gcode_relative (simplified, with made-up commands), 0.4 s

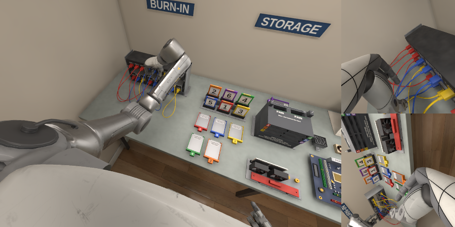R 230 -224 199, 62 72 32, 49 -4 -87, 9, tips 16 33 135, 16 68 135, 7 47 80, -11 44 71. L 683 360 205, 4 7 -100, 2 -100 -7, 22, tips 14 -24 134, 16 -78 135, 7 -47 76, -11 -43 70. Base. Head 22 55. Camera 120 28 746, 53 22 -82, 38 -93 0

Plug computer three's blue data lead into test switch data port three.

T1 G91 G1 X0.1 Y-0.8 Z-0.2 A0.0 B0.0 C0.0 S8.6
T2 G91 G1 X-76.9 Y-11.0 Z23.1 A0.0 B0.0 C0.0 S23.2
T2 M100 (middle) 0.0 -0.1 1.6
T2 M100 (ring) 0.0 0.1 1.2
